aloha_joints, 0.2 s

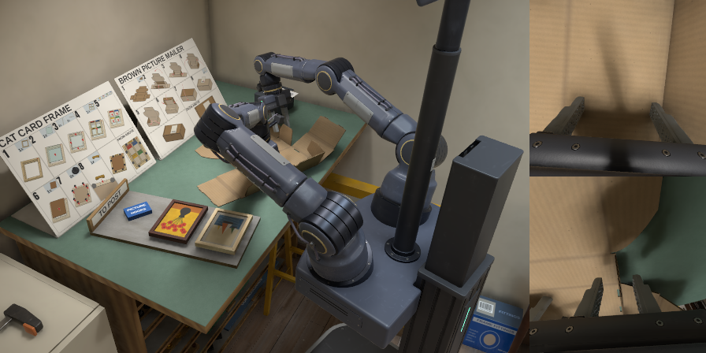R joints -2 71 -23 29 4 103 5, 599 -246 934, -39 7 -92, -19 -98 0, 40. L joints -1 65 39 81 -48 57 -44, 495 -68 897, -5 -26 -96, -98 18 0, 90. Torso joints 539. Base. Camera -393 897 1803, 56 -59 -58, -73 -68 0
[-0.025, 1.128, 0.687, 1.422, -0.841, 0.991, -0.776, 0.82, -0.031, 1.236, -0.402, 0.509, 0.064, 1.792, 0.082, 0.36, 0.539, 0.000, 0.000, 0.000]

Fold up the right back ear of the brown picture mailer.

[-0.024, 1.143, 0.676, 1.424, -0.852, 0.974, -0.773, 0.82, -0.023, 1.251, -0.399, 0.489, 0.067, 1.805, 0.081, 0.36, 0.538, 0.000, 0.000, 0.000]
